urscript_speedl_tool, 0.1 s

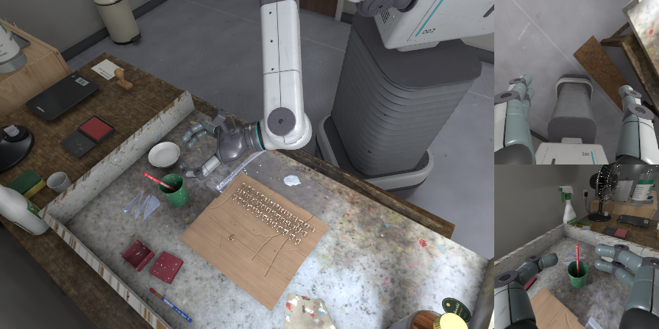R -173 495 399, -96 27 1, 1 0 100, 50, tips 0 -34 131, 12 32 132, -12 33 132. L 613 401 418, 0 100 0, -99 0 -14, 126, tips 0 75 145, 12 -74 147, -12 -74 147. Camera 1428, -6 80 59, 100 7 0

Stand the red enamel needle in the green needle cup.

halt
